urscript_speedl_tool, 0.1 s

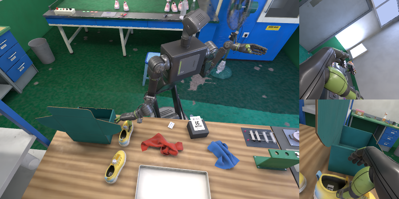R -188 918 506, -35 87 -34, -93 -27 25, 80, tips 15 0 124, 21 94 125, 4 94 125, -12 95 122, -28 96 107. L 781 636 971, 21 -15 -97, -97 4 -22, 96, tips 15 12 123, 21 -106 124, 4 -106 125, -13 -107 122, -28 -104 102. Base. Camera 1045, 0 77 63, 100 0 0

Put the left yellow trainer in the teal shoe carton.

speedl(in_tool([-0.004, -0.014, 0.013, 0.00, 0.00, 0.00]), a=5) # right
rq_move(43) # right
set_thumb([0.000, 0.011, 0.000]) # right
set_index([0.000, -0.009, 0.004]) # right
set_middle([0.000, 0.000, 0.000]) # right
set_ring([0.000, -0.019, 0.000]) # right
set_little([0.005, -0.015, 0.010]) # right
speedl(in_tool([0.000, 0.000, 0.000, 0.00, 0.00, 0.00]), a=5) # left
rq_move(0) # left
set_thumb([0.000, 0.000, 0.000]) # left
set_index([0.000, 0.000, 0.000]) # left
set_middle([0.000, 0.000, 0.000]) # left
set_ring([0.000, 0.000, 0.000]) # left
set_little([0.000, 0.000, 0.000]) # left
set_base([0.000, 0.000, 0.00])
